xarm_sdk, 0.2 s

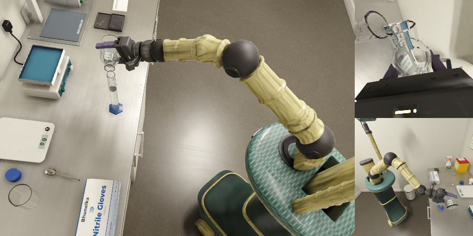R 774 322 261, 71 60 -36, 27 24 93, 67. Camera 163 629 1053, 27 -39 -88, -65 -75 13
arm.set_servo_cartesian([773.9, 322.5, 260.8, 111.1, 0.5, 130.3])
arm.set_gripper_position(520)

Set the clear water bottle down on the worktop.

arm.set_servo_cartesian([775.0, 320.8, 257.3, 112.1, -4.6, 130.3])
arm.set_gripper_position(475)
